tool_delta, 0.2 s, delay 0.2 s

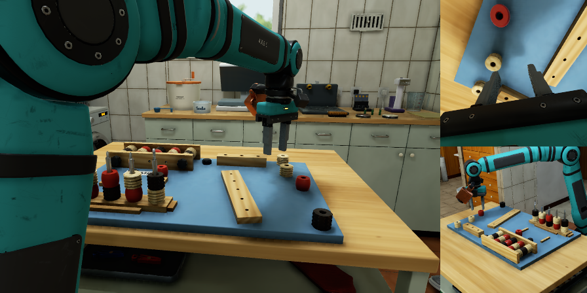R 146 196 701, -1 100 0, -78 0 -63, 50. Camera 1180, 0 26 96, 100 0 0

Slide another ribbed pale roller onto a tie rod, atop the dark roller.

R507454528501500500500
